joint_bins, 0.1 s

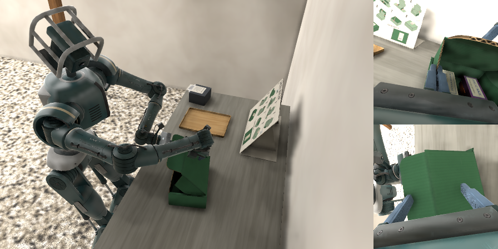R joints 89 24 -92 59 126 -88 -52, 527 -81 206, -34 46 -82, 93 2 -37, 109. L joints 62 20 -105 109 -19 -95 106, 495 30 130, 97 2 -22, 3 -100 3, 2. Torso joints 422. Base. Camera 625 -1062 1136, -9 78 -62, 99 13 2

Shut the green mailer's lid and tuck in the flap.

125 128 128 128 125 132 126 251 128 128 128 128 128 128 128 1 128 128 128 128
